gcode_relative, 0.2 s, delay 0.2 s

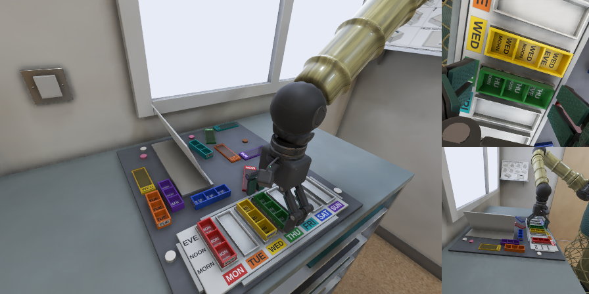R 555 -108 40, 0 0 -100, 95 -30 0, 105. Base. Camera 447 229 398, 52 -67 -53, -77 -64 4

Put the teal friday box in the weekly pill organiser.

G91 G1 X40.5 Y-10.7 Z7.7 A0.0 B0.0 C0.8 S105.5
